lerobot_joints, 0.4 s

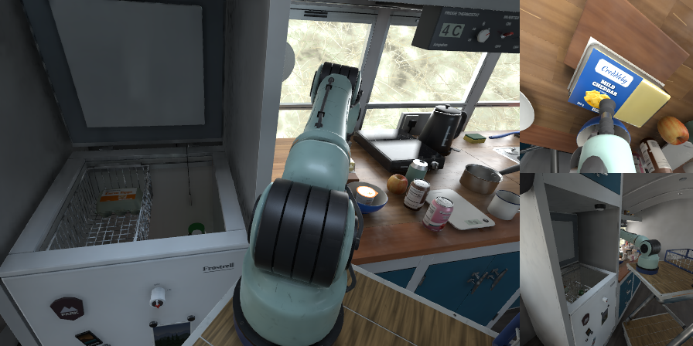R joints 74 74 4 49 -3 55 -64, 419 -795 876, 2 -4 -100, -13 -99 3, 0. Camera 172 217 1423, 42 -73 -53, -84 -53 7
{"j1.pos": 74.3, "j2.pos": 73.6, "j3.pos": 3.8, "j4.pos": 48.8, "j5.pos": -3.5, "j6.pos": 55.3, "j7.pos": -64.0, "grip.pos": 0}

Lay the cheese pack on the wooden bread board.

{"j1.pos": 73.4, "j2.pos": 81.2, "j3.pos": 5.7, "j4.pos": 36.6, "j5.pos": -6.0, "j6.pos": 60.6, "j7.pos": -63.1, "grip.pos": 0}
